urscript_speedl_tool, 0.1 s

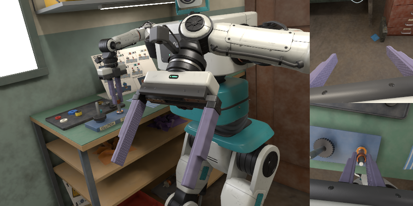R -225 341 1138, -1 100 0, 73 1 68, 23. L -36 219 343, -43 69 -58, -80 0 59, 128. Base. Camera 429, -4 31 95, 99 14 0

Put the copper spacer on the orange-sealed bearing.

speedl(in_tool([0.000, 0.000, 0.025, 0.00, 0.00, 0.00]), a=5) # right
rq_move(219) # right
speedl(in_tool([0.000, 0.000, 0.000, 0.00, 0.00, 0.00]), a=5) # left
rq_move(0) # left
set_base([0.000, 0.000, 0.00])
